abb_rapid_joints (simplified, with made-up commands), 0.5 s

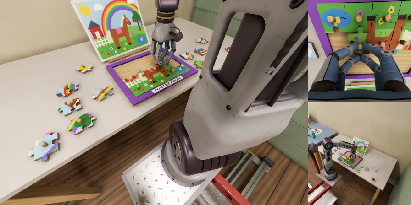R joints 25 0 123 1 57 -114, 652 -156 44, 0 1 -100, 2 100 1, 8, tips 18 -11 146, 18 13 146, -18 6 146, -18 -6 146. Torso joints 124. Base. Camera 302 146 328, 49 -36 -79, -59 -81 0
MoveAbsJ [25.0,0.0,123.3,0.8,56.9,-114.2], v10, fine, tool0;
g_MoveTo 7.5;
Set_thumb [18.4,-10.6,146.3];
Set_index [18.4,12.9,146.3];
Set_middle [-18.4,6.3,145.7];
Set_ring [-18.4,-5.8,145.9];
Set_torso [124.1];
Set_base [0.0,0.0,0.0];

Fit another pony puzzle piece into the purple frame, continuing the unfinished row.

MoveAbsJ [25.0,0.4,124.1,0.7,55.6,-114.2], v20, fine, tool0;
g_MoveTo 0.0;
Set_thumb [18.4,-5.1,144.0];
Set_index [18.4,5.2,143.5];
Set_middle [-18.4,0.2,142.9];
Set_ring [-18.4,0.1,143.0];
